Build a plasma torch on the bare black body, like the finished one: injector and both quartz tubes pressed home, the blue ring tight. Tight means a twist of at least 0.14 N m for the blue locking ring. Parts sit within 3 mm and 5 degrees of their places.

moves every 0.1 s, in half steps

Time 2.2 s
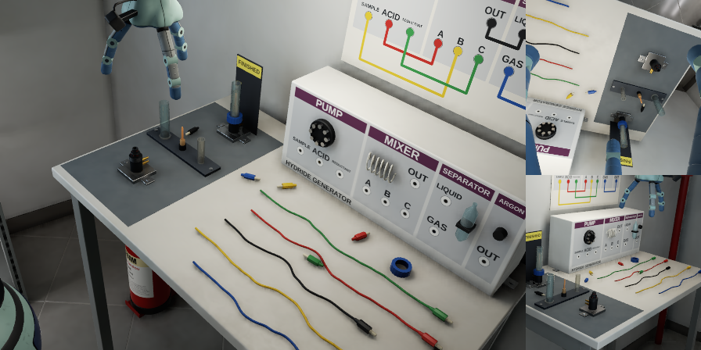C538 R463615458499600500448499585142t500418647i571541647m429541647e401556398

Rt500501500i499500500m501500500
R500508511t500512500i490494500m510494500
R502522529500502500500
R503540552500506500500t500511499i491495499m509495499
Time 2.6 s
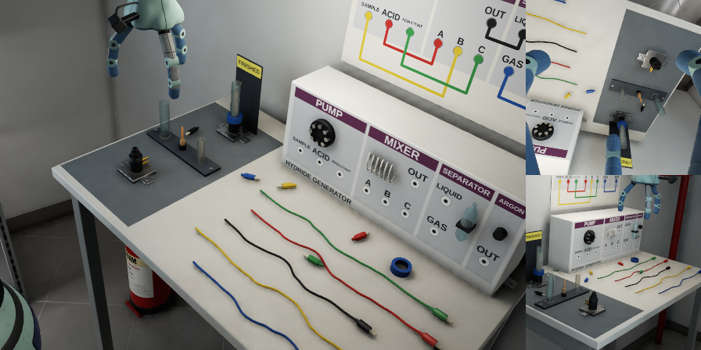C538 R463618461499600500448500586129t500428647i563536647m437536647e403556400

R506554570500508500500t500507499i491495499m509495499
R506564579500510500500t500506500i490495500m510495500
R504566583503512499500t500505500i490494500m510494500
R504566583503512499500t500506500i489494500m511494500
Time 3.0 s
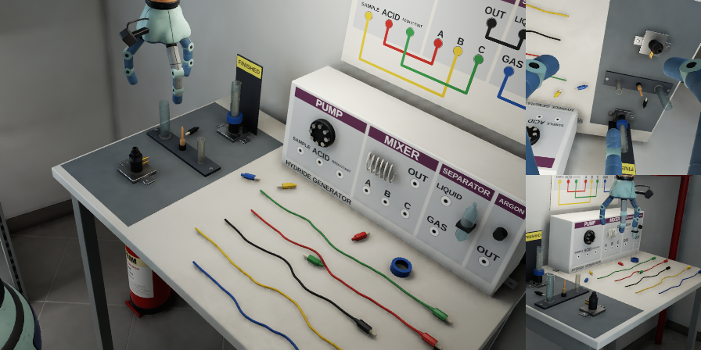C538 R464632480499600499456500590104t500437647i551529647m449529647e412559410

R505564581503514499500t500507500i490494500m510494500
R503566585503514499500t500508500i490494500m510494500
R503566585503514499500t500508500i490494500m510494500
R506566584502514501500t500508500i490494500m510494500
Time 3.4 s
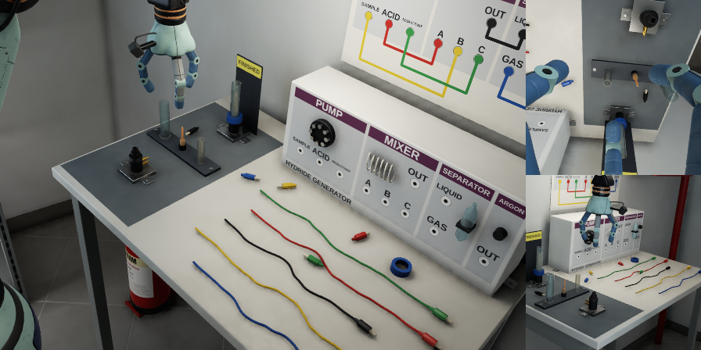C538 R466647498500600500466500594080t500446646i539522647m461523647e420564425

R505564581502512501500t500509500i490494500m510494500
R505566581501512498500t500510500i490494500m510494500
R504568579501512498500t500512500i490494500m510494500
R504558565503508499500t500512500i489494500m511494500
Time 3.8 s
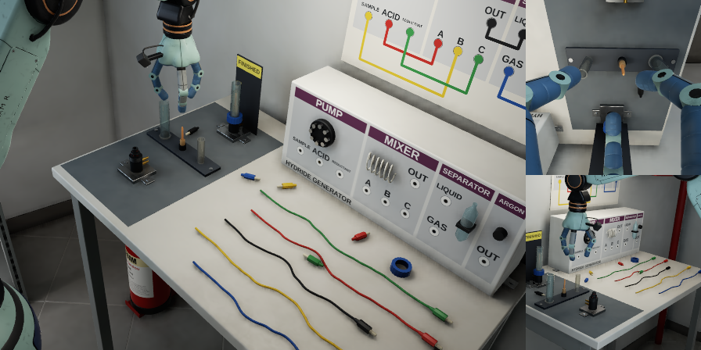C538 R467661515500600499474501597054t500459647i527516647m473516647e426575441

R503542547503504499500t500512500i490494500m510494500
R503526528503504499500t500512500i495497500m505497500
Rt500512500i496498500m504498500
Rt500504500i498499499m502499499
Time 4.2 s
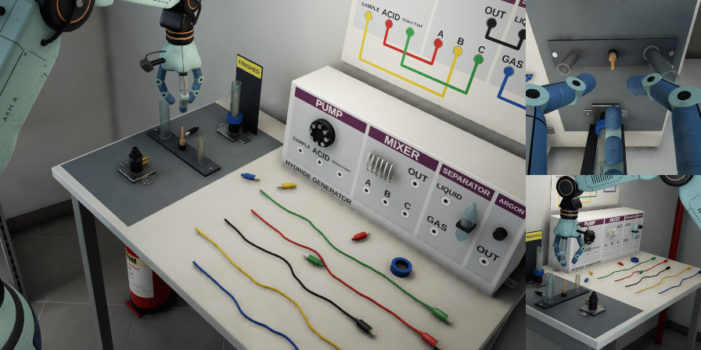C538 R467666521500600500476500597032t500474647i520512647m480512647e428579447

Rt500506497i488493495m512493495
R500500500t500504500i499499500m501499500
R500512500t500509497i491495496m509495496
R500532500t500515494i484491491m516491491
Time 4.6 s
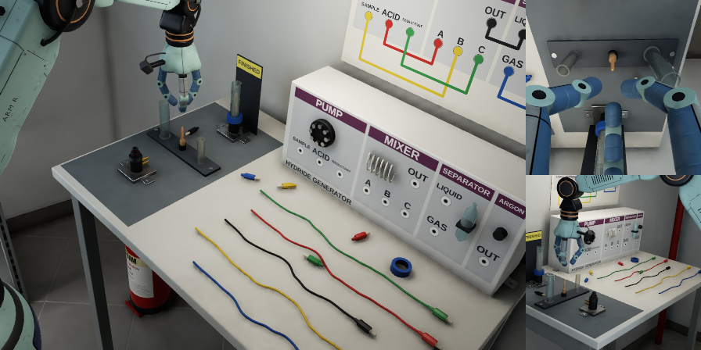C538 R467668521500600500476500597017t500480645i513507644m487507644e428579447

R502556501t500501500i499500500m501500500
R503578499t500495503i509505504m491505504
R503584499500498500500t500492505
R501580498
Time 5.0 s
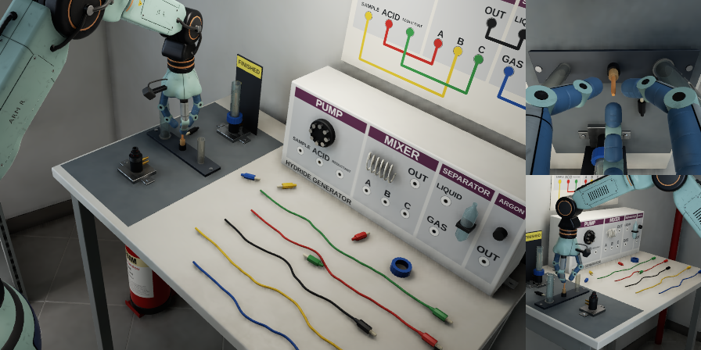C538 R468684520500600500475500597024t500479646i516509646m484510646e431584450

R500564500
R500548500
R500526500
R500512500
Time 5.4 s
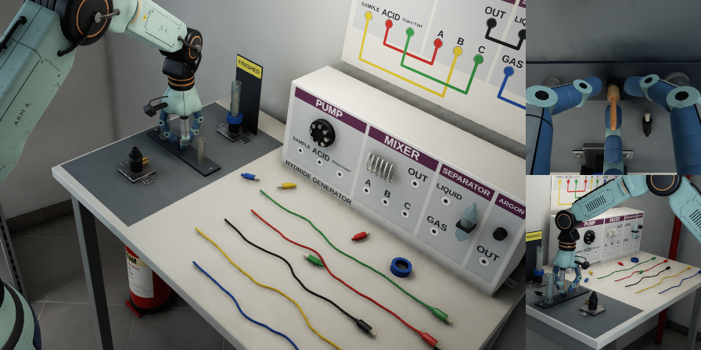C538 R468693520500600500475500597026t500478647i518510646m482510646e433587453

hold
hold
Rt500502500
Rt500506500i497498501m503498501
hold
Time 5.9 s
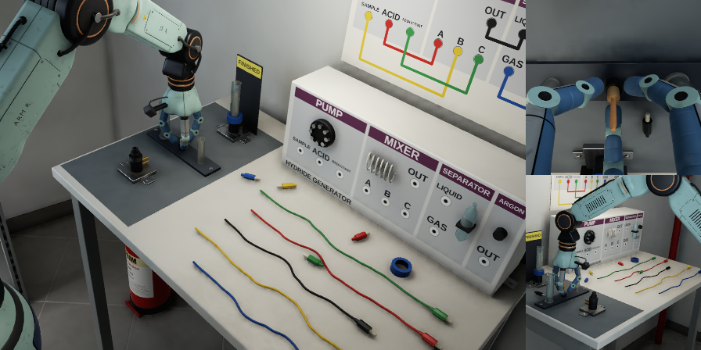C538 R468693520500600500475500597023t500482647i517510647m483510647e433587453

Rt500506500i496498500m504498500
Rt500506500i495497500m505497500
Rt500505500i495497500m505497500
Rt500506500i495497500m505497500
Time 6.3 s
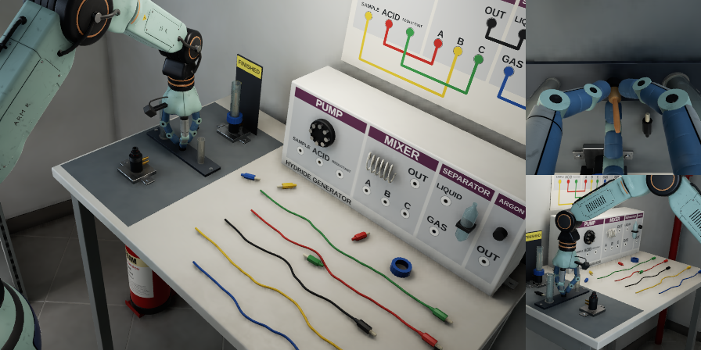C538 R468693520500600500475500597011t500488647i512507647m488507647e433587453

Rt500504500i495497500m505497500
Rt500505497i493496496m507496496
Rt500513492i484491489m516491489
Rt500520487i475486481m525486481
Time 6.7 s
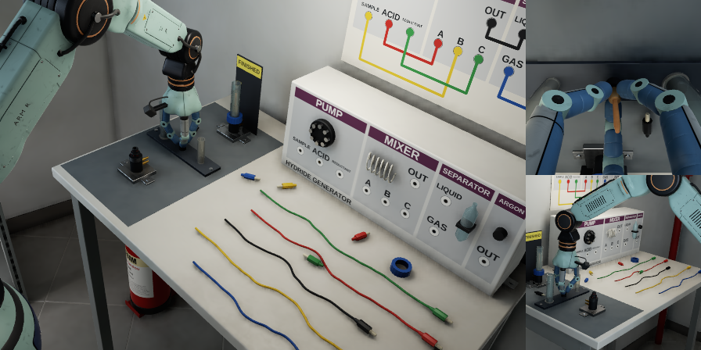C538 R468693520500600500475500597007t500490646i511506647m489506647e433587453

R500492500t500521487i474485480m526485480
R500478500
R498460499
R495444496
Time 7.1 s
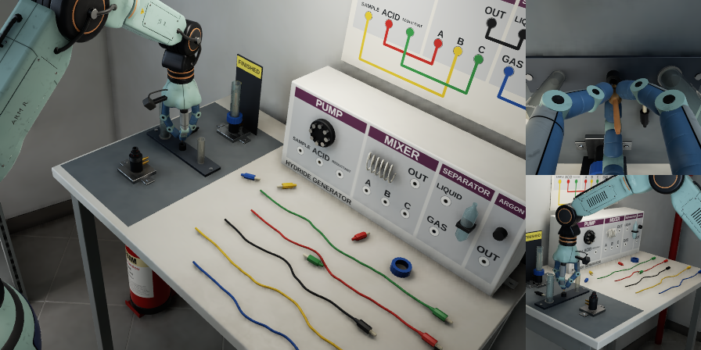C538 R467687520500600500475500597006t500491646i510506646m490506646e432586452

R480442480
R457454459
R441460441
R434464433
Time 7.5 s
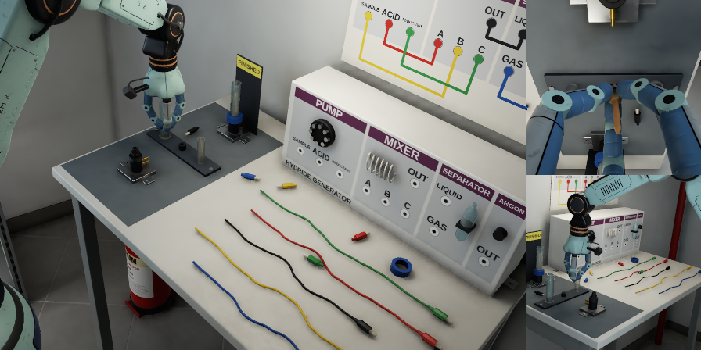C538 R457677510501600501475500597006t500491646i510506646m490506646e426575442

R431466434
R435468436
R448486450
R468512468
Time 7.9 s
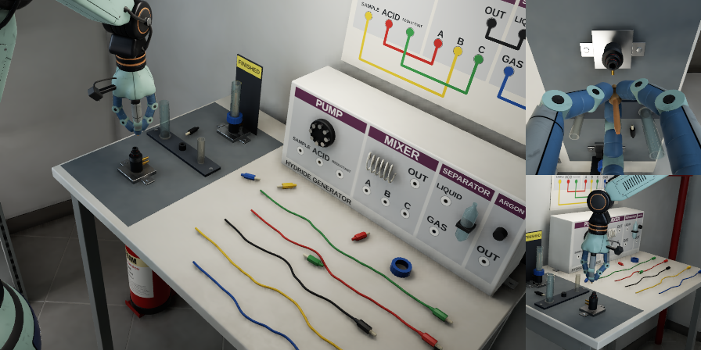C538 R444672498501600501475500597006t500491646i510506646m490506646e417565429

R484520486
hold
R498502499499500502500
hold
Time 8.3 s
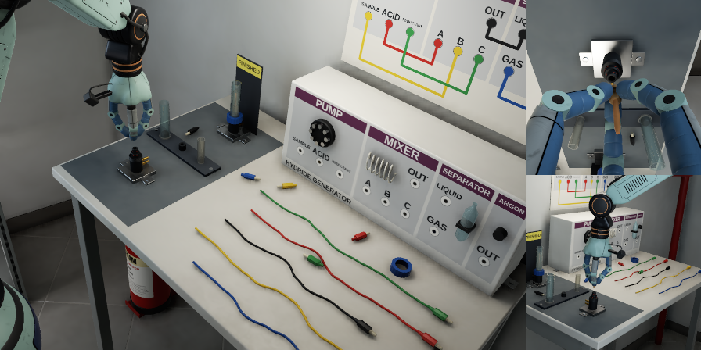C538 R443674497500600500475500597006t500491646i510506646m490506646e417565428

hold
R503506499504500502500
R505516494507500503500
R503522493507500503500
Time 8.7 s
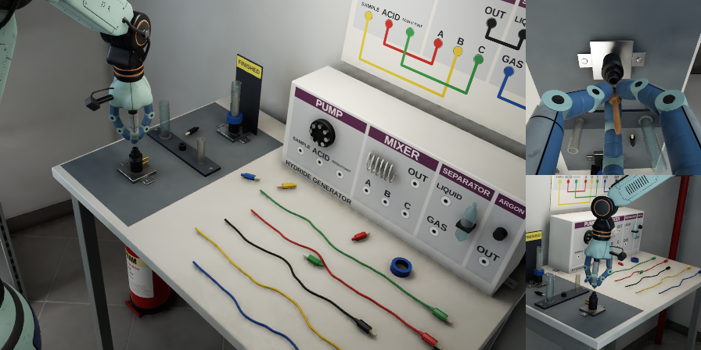C538 R444677496498600503475496597006t500491646i510506646m490506646e417565428

R502522496
R501522498
R498524499
R498524499
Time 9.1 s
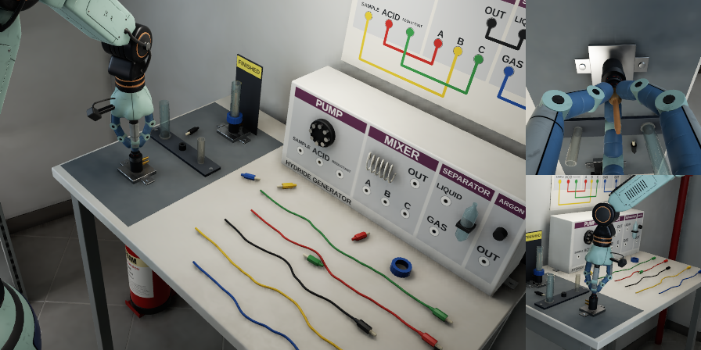C538 R444682496498600504476495597006t500491646i510506646m489506646e418566429

R500522500
R498520499t500519488i474486481m526487481
R498518499500500500500i475485481m526486481
R498514499
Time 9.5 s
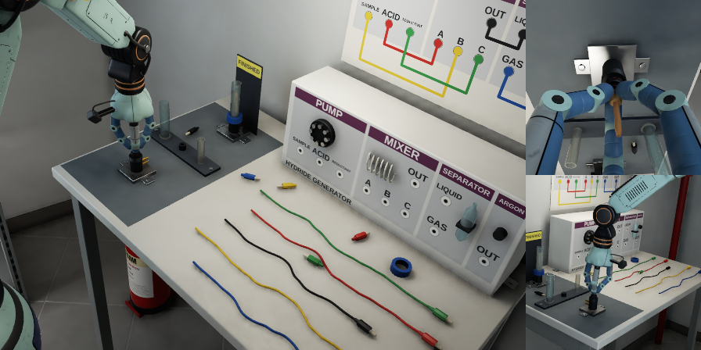C538 R444682496498600505476494597006t500492645i510506646m490506646e419566430

R498506499
R498498499
R498494499
R498494499
hold
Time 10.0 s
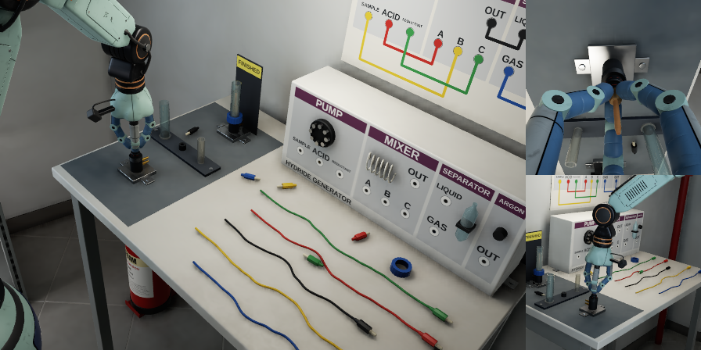C538 R444682496498600505476495597006t500491646i510506646m489506646e418566429

hold
R498496499t500514492i482489488m519489488
R498498499t500504498i494497497m506497497
Rt500499500i501501500m499501500
R498494499t500497500i503502500m497502500
R498478499t500494500i504502500m496502500
R500454500t500485500i511506500m490506499
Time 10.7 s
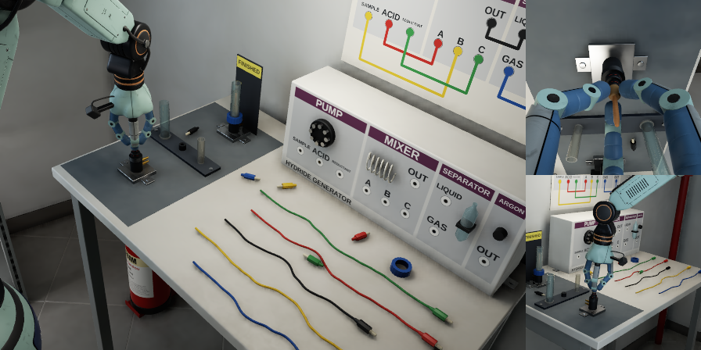C538 R443678496498600505476495597015t500486646i513508646m485508647e418565428

R500432500t500488500i509504500m492505499
R505424502498500499500i506503500m495504500
R529442509496500498500t500498500
R555472518496500500500
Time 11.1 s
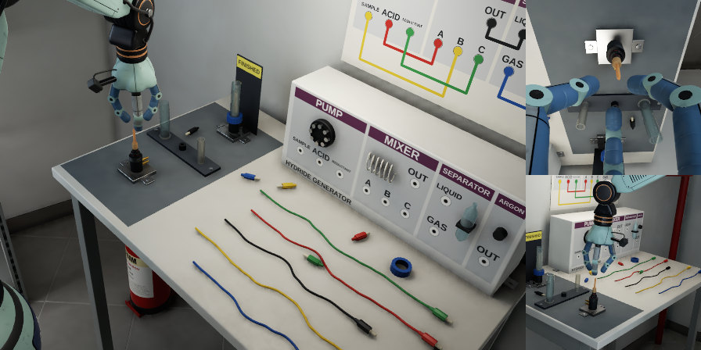C538 R448664497499600504475496597033t500476646i521512646m479513646e416563423

R579506529496500500500t500500501
R593528533496500498500m500499500
R595534532497502497500
R593536531497502497500
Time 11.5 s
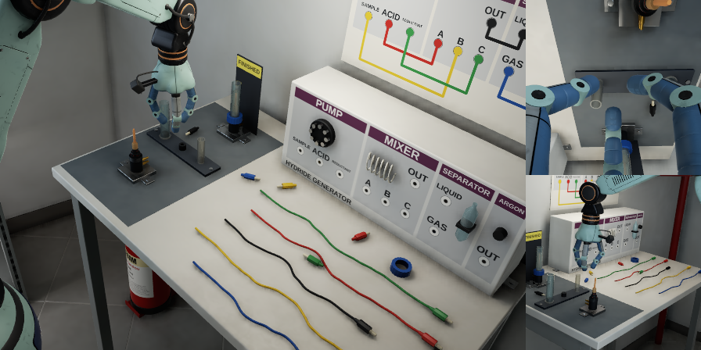C538 R467670504499600501476499597033t500476647i521512646m479512647e425570434

R584544529
R568552524
R540564514
R514574504
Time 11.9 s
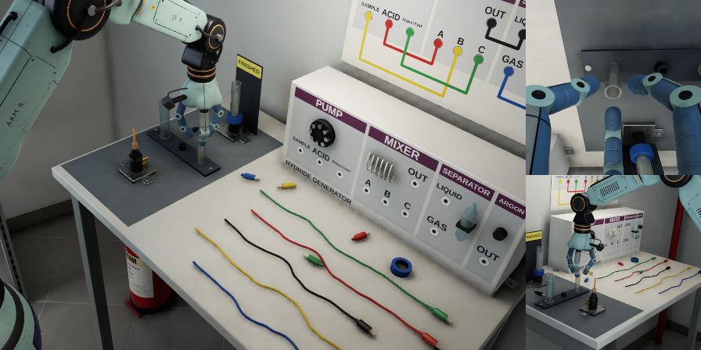C538 R480682508499600500476500597033t500476647i521512646m479512647e435581443

R500564500
R498546499
R500526500
hold
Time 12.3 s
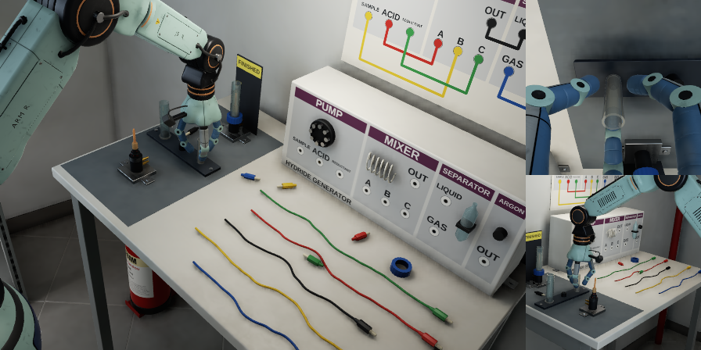C538 R480691508500600500476500597033t500476647i521512646m479512647e437584446

hold
hold
Rt500506500i496498500m504498500
hold
Rt500506500i496498500m504498500
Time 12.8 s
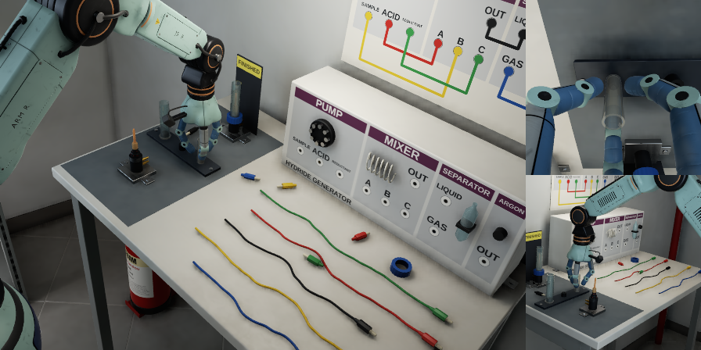C538 R480691508500600500476500597025t500481647i518510647m481510647e437584446

Rt500506500i496498500m504498500
Rt500506500i496498500m504498500
Rt500506500i496498500m504498500
Rt500506500i496497500m505497500
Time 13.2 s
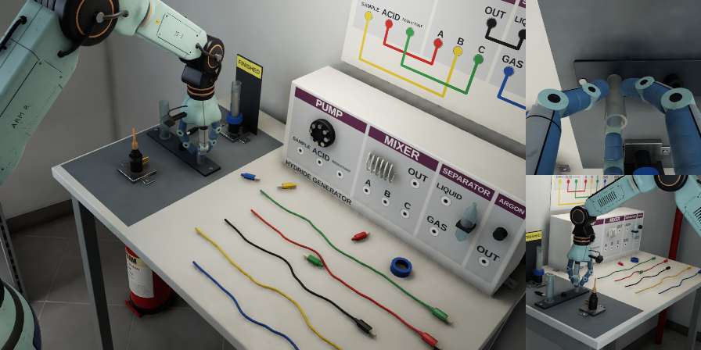C538 R480691508500600500476500597016t500487647i514509647m485509647e437584446

Rt500501499i498499500m501500500
Rt500509495i490494494m511494494
Rt500516490i481489487m520488487
Rt500522487i474485481m527484480
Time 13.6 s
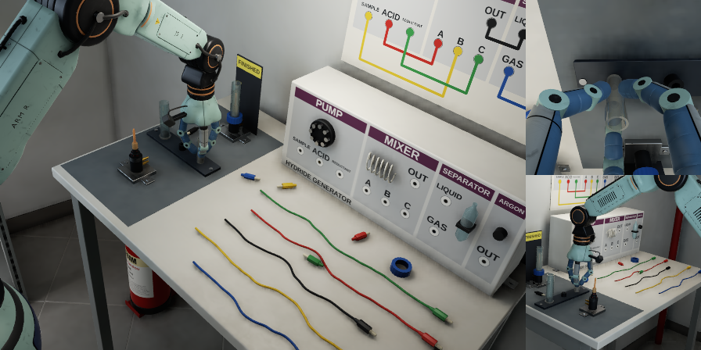C538 R480691508500600500476500597012t500489646i513507646m486508647e437584446

Ri475487483
R500492500t500520488
R500480500
R500464500t500519489
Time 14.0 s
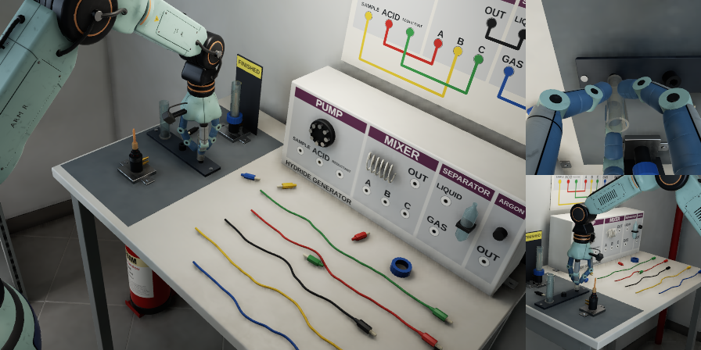C538 R480688508500600500476500597011t500490646i513506645m486508646e436583446

R498448499
R481440494
R456436487
R435440479i475489483
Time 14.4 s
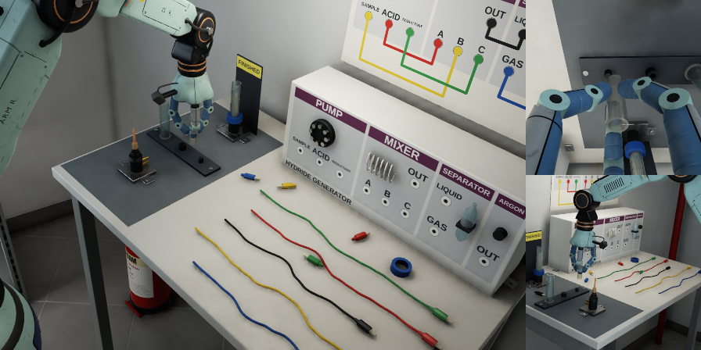C538 R473675506500600500476500597011t500490646i513506645m486508646e431577440

R424442474
R420444473
R417442474
R419444475
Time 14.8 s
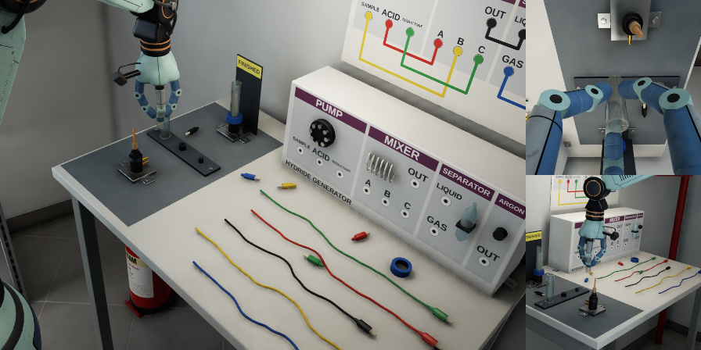C538 R455662500501600501476500597011t500490646i512507645m486508646e420566430

R427450476
R441470480
R459500488
R480514495
